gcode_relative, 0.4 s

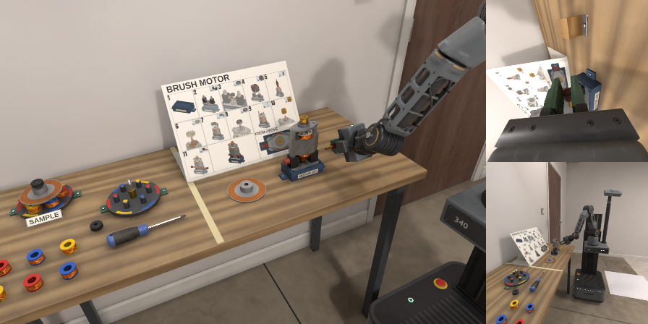R 312 -379 91, -2 -86 -52, -2 52 -85, 15. Base. Camera 913 314 634, -32 -77 -56, -90 42 -6

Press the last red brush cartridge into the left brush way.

G91 G1 X11.5 Y-0.1 Z0.4 A-2.5 B-0.6 C-1.2 S0.4
